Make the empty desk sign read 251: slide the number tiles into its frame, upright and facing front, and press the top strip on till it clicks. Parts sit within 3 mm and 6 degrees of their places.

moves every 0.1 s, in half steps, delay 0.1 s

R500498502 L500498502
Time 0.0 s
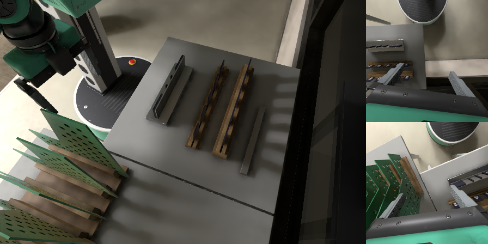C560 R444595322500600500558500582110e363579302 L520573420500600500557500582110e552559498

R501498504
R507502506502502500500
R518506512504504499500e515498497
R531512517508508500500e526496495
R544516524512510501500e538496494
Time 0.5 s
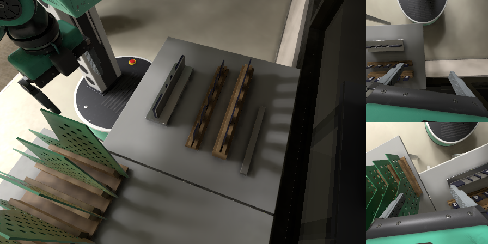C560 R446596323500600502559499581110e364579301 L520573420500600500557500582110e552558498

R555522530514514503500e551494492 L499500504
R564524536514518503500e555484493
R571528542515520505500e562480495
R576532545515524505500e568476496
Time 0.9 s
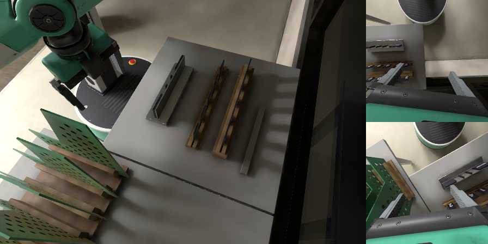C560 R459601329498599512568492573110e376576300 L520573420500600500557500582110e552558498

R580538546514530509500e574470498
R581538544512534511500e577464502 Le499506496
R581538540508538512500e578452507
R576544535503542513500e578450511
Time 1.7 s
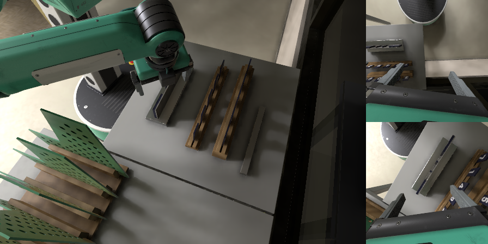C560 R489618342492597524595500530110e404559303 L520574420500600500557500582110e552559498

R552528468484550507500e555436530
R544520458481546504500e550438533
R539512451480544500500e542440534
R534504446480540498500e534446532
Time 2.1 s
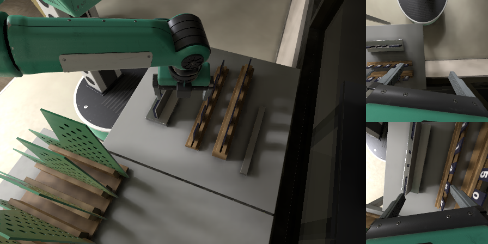C560 R500624336494599516600507495110e415545309 L520574420500600500557500582110e552558498

R528498447482536496500e530452531
R520494453484528497500e523462525
R514492462487522495500e518472520
R510492473491514496500e513482515
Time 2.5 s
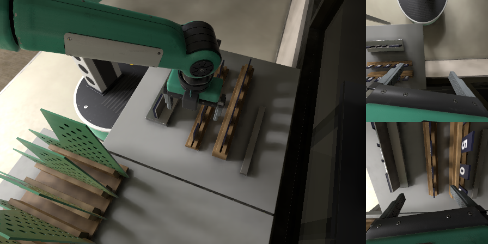C560 R506625325498600504595503469110e421535315 L520573420500600500557500582110e552558498

R505494485494508499500
hold
hold
hold
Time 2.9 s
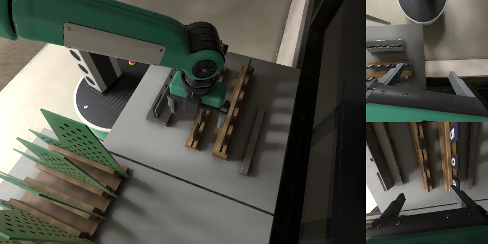C560 R508624321500600500593500462110e422532317 L520573420500600500557500582110e552559498

hold
R498498502
R496496501
hold
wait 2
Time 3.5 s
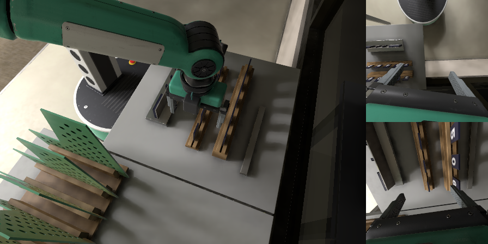C560 R508623321500600500593500462110e422531317 L520573420500600500557500582110e552559498

R500512500500500498460e504522491
R501524496500500498460e501536484
R499532494500500500460e500550480
R499532494498500500460e500550482
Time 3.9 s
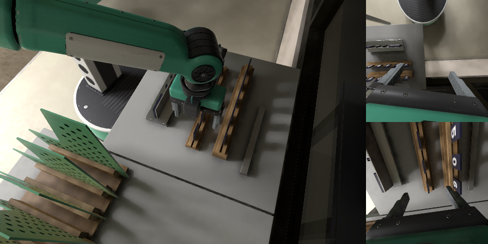C560 R508627320500600500593500462078e421535315 L520573420500600500557500582110e552558498

R499530496498500500460e499546484
R498524500500500498474e503536488
R498520500e504528493
R498520502500500500500e505526495
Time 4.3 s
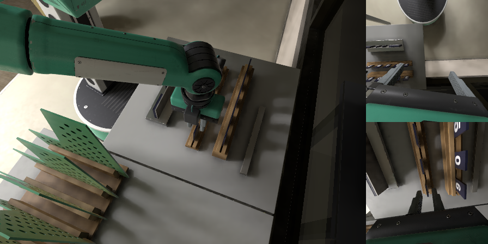C560 R508634319501600500593499462024e421544312 L520573420500600500557500582110e552559498

R500516502e507520497
R500512502e507518497
Re506506501
R498502502
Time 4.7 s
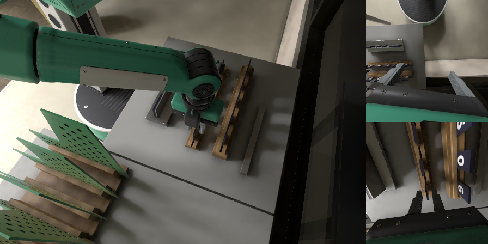C560 R508636319500600500593500462024e421547311 L520573420500600500557500582110e552558498

hold
R498498502500500500476
hold
hold
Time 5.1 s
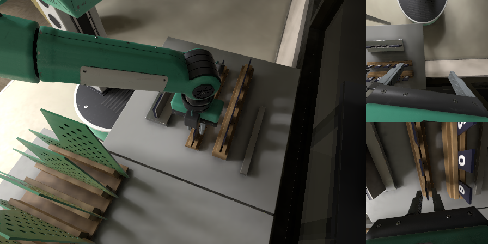C560 R508637319500600500593500462014e421547311 L520573420500600500557500582110e552559498

hold
R500496502
R500480502
R500460502
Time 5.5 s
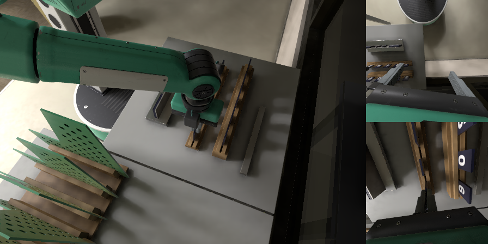C560 R508635319500600500593500462003e421546311 L520573420500600500557500582110e552559498

R497436503
R494420509
R489422532
R481440561
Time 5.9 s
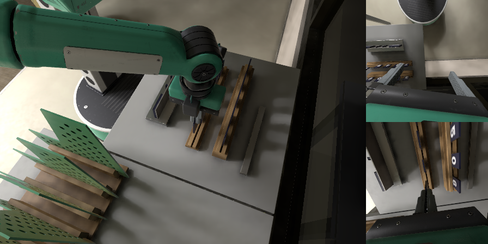C560 R508623320501600500593499462003e418542312 L520573420500600500557500582110e552558498

R474470584
R470490594e502474511
R469502598
R469504598
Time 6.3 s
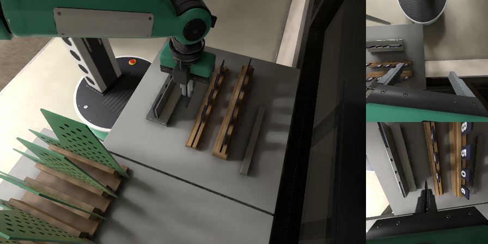C560 R503618338501600499593499462003e416535313 L520573420499600500557500582110e552558498

R469506598
R469504596
R470504590e524482520
R473504580
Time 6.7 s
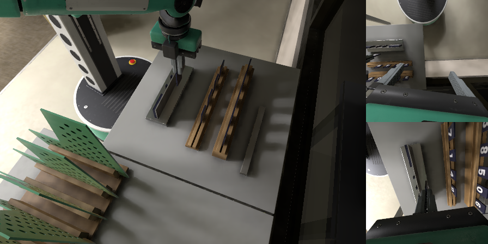C560 R497619358501600500593499462003e419531316 L520573420499600500557500582110e552558498

R481502559
R488500538
R492500519
hold
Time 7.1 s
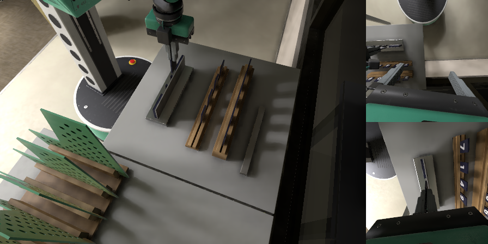C560 R493620369501600500593499462003e423528319 L520573420499600500557500582110e552558498

hold
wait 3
R500502500
R502504500502500502500
R502508502
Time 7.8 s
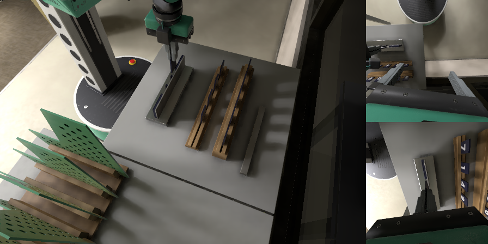C560 R493620369500600500593500462003e423528319 L520573420500600500557500582110e552558498

R500508502
R498508502
R498506502
R498508500
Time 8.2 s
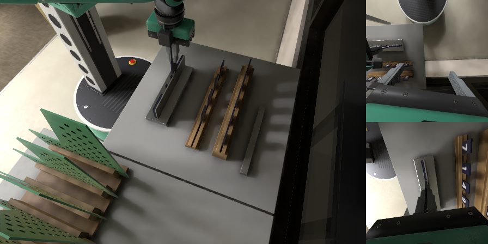C560 R494622369499600501593501462003e424530319 L520573420500600500557500582110e552558498

R500508500
hold
hold
hold
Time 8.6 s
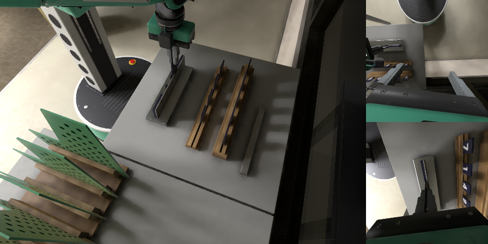C560 R494623369499600501593501462003e425530319 L520573420500600500557500582110e552558498

R498514502
R498532502
R498540500
R500538500e516516501
R500528500
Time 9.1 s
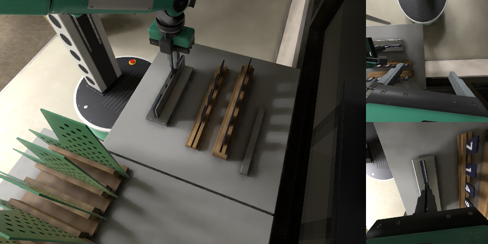C560 R494629369499600501593501462003e426533319 L520573420500600500557500582110e552558498

R498518502500500498521
R498508502
hold
R500500500
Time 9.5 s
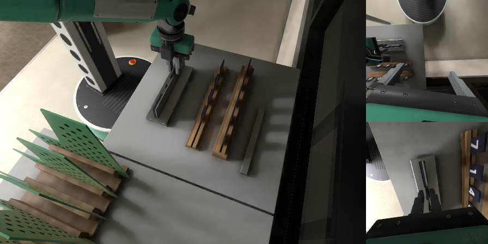C560 R494633369500600501593501462024e428535319 L520573420500600500557500582110e552558498

R500496500
R498480500
R502460498
R521450486
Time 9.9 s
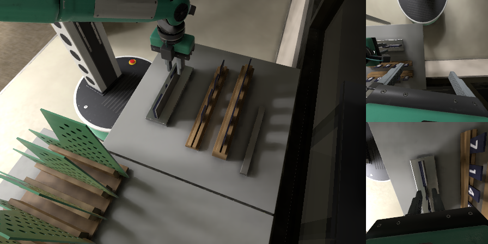C560 R494632369500600501593501462024e427534319 L520574420499600500557500582110e552558498

R545452471
R569468455
R583488448e537514516
R588498443498500502500e549522521
